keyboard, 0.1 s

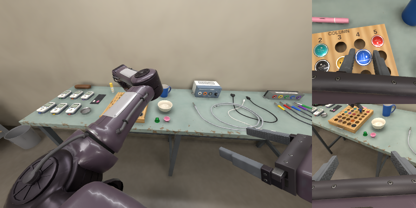R 205 226 147, -44 50 75, 87 1 50, 110. L -145 434 715, 22 76 60, 94 -1 -34, 36. Camera 521, 0 60 80, 100 0 0

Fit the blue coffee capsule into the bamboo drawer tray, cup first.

L> f2 x4
